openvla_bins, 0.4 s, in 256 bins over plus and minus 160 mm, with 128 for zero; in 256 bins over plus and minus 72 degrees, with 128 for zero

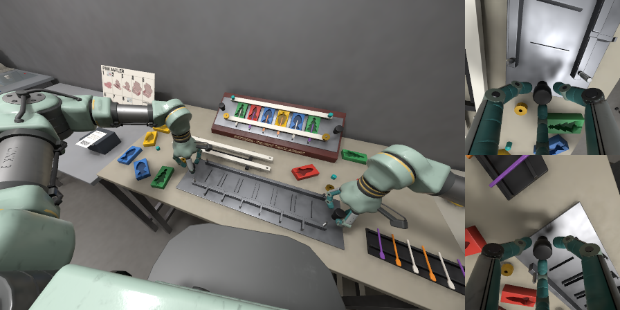R 349 187 503, 0 69 73, -100 3 -2, 41, tips 0 -28 147, 25 14 146, -24 14 146. L -171 43 638, 0 69 73, 35 68 -64, 40, tips 0 28 146, 24 -14 146, -24 -14 146. Base. Camera 540, 0 -68 -73

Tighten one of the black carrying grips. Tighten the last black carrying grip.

128 128 128 128 67 64 74 128 128 128 128 128 128 128 128 128 128 128 128 128 67 63 73 128 128 128 128 128 128 128 128 128 128 128 128
